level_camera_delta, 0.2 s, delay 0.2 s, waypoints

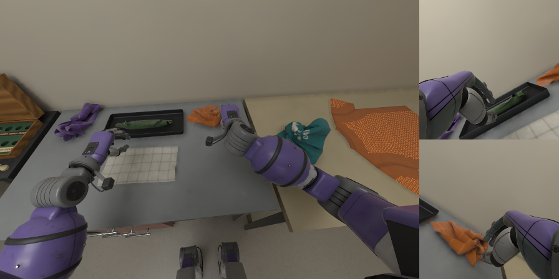R 59 424 393, -1 89 46, -3 -46 89, 19, tips 15 30 125, 24 64 125, 7 64 126, -10 40 66. L -304 419 282, 9 81 58, 7 57 -82, 16, tips 15 -31 124, 24 -62 125, 6 -63 125, -10 -40 66. Base. Head -5 55. Camera 1340, 0 82 57, 100 0 0

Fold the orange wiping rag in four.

R450510530493506501501t500500500i500500500m500500500r500500499 L499501499500501500500t500500501r500500500 B500500500
